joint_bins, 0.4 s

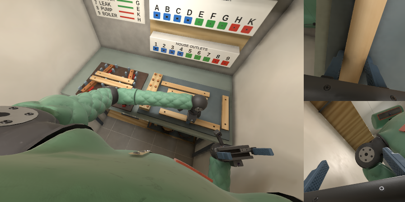R joints -33 4 0 133 0 91 21, 270 -247 1219, -19 5 98, -39 91 -12, 110. L joints 41 19 -79 110 44 -98 -7, 504 -110 877, 0 0 -100, 100 0 0, 41. Torso joints 887. Base. Camera 122 20 1631, 50 16 -85, 31 -95 0

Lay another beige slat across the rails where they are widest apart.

128 128 128 128 128 128 128 255 129 128 129 130 130 126 129 73 128 128 128 128
